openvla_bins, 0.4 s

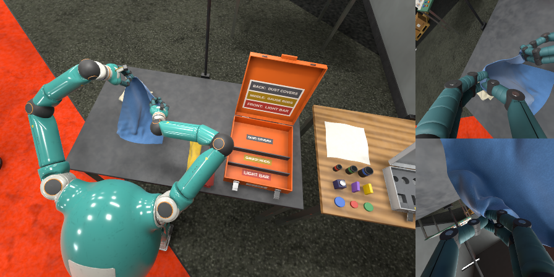R -250 -194 1111, -15 -62 77, -88 -28 -40, 0, tips 0 -3 142, 12 9 145, -12 5 144. L -368 -286 1006, 29 -14 95, 26 96 6, 0, tips 0 1 145, 12 -2 146, -12 -6 147. Base. Camera 1124, 5 -46 -89

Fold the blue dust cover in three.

121 114 109 146 139 86 0 128 128 128 128 128 128 128 128 128 140 104 95 137 131 124 1 128 128 128 128 128 128 128 128 128 128 128 128
